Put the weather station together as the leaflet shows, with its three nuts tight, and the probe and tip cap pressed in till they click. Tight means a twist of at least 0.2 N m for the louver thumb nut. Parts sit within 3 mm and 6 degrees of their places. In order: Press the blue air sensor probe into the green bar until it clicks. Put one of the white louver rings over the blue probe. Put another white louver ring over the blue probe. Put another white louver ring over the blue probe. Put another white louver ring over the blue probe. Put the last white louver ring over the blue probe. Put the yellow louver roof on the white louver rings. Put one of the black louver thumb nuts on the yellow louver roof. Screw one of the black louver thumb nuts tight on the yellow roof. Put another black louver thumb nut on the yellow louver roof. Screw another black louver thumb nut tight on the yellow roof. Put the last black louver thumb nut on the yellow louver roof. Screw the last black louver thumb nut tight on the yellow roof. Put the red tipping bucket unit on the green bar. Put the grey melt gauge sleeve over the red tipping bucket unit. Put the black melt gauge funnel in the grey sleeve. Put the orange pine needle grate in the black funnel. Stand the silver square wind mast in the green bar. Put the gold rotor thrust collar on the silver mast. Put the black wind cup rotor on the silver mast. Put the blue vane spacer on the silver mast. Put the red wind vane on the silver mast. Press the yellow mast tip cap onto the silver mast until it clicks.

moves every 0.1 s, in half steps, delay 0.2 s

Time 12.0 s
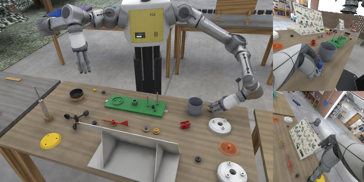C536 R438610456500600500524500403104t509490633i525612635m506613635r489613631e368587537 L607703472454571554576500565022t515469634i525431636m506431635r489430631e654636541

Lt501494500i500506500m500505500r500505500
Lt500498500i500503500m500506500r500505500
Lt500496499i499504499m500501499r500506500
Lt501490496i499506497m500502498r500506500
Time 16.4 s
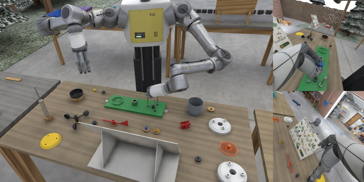C536 R438610456500600500524500403104t509490633i525612635m506613635r489613631e368587537 L518679482490571569598496519011t516465634i525438636m506437635r489443631e618642503

L501546503498500499500t500486496
L502530501t500486496
L503514503t500486496
Lt500486496
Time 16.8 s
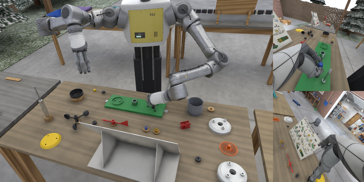C536 R438611456500600500524500403104t509490633i525612635m506613635r489613631e368587537 L518692482490572569598495518011t516465634i525438636m506437635r489443631e615647505

L502498501t499486496
L502498501t499486496
Lt499486496
Lt499486496
Lt499486496
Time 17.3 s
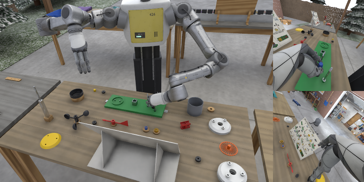C536 R438611456500600500524500403104t509490633i525612635m506613635r489613631e368587537 L518693482490572569598495519011t516465634i525438636m506437635r489443631e615647505

L504498501t499486496
Lt499486496
Lt499486496
Lt499486496
Lt499486496
L501500503496500499500t500479493i498513495m500505497
L501502503492500499500t500477491i498515494m500506496
L501504504492500499500t500476491i497516494m500507497r500501500
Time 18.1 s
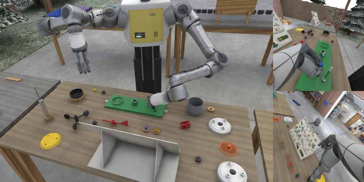C536 R438611456500600500524500403104t509490633i525612635m506613635r489613631e368587537 L518693482490572569598495519011t516465634i525438636m506437635r489443631e615647505

L501508504492500499500t500476491m500508497
L501510503t500477492
L503510503496500499500t500477492
L501510503t500477492
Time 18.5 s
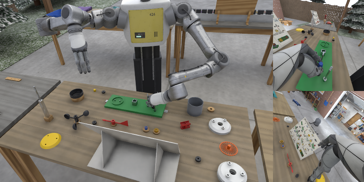C536 R438611456500600500524500403104t509490633i525612635m506613635r489613631e368587537 L518694482491576565598496519010t516464634i525437636m506437635r489444631e616648506

L501510503t500476492
L501510503t500476492
L503512503t500476491
L503514503t499477491
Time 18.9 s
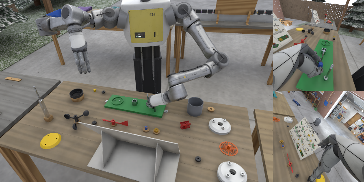C536 R438611456500600500524500403104t509490633i525612635m506613635r489613631e368587537 L518697482491577564598495519010t516464634i525437636m506438635r489444631e616648506

L503514503t499477491
L503514505t499477491
L502516507t499477492
Lt499477492
